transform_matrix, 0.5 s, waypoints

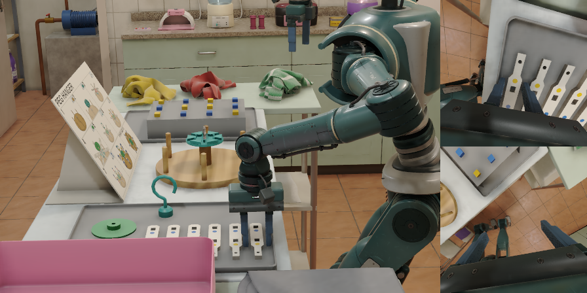R 364 -313 275, 0 0 -100, 0 -100 0, 110. L 177 478 18, -1 -1 -100, 91 42 -1, 36. Base. Camera -362 1761 697, 41 -85 -32, -90 -43 -3
right matrix: 1.000 0.000 0.000 0.364 0.000 -1.000 0.001 -0.313 0.000 -0.001 -1.000 0.275; gripper: 0.110
left matrix: -0.417 0.909 -0.012 0.177 0.909 0.417 -0.006 0.478 -0.001 -0.014 -1.000 0.018; gripper: 0.036
base: 0.000 0.000 0.000

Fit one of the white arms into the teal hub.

left matrix: -0.418 0.908 -0.012 0.177 0.909 0.418 0.003 0.478 0.007 -0.010 -1.000 0.019; gripper: 0.000
